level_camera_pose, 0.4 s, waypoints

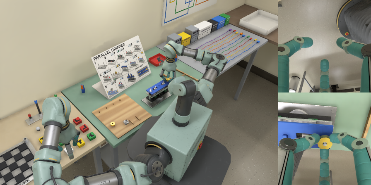R 217 1009 1242, 1 100 0, 96 0 29, 21, tips 0 -18 146, 17 9 146, -16 9 146. L -262 832 562, 0 100 0, 55 0 84, 50, tips 0 33 147, 29 -16 147, -29 -17 146. Base. Camera 1130, 2 67 74, 100 -3 0
R554752561501600500596500529021t500500500i500500500m500500500 L434708390500600500555500584050t500500500i500500500m500500500 B500500500

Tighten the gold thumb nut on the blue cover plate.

R555752561501600500567500425006t500516492i479489488m520489488 L434708390500600500555500584051
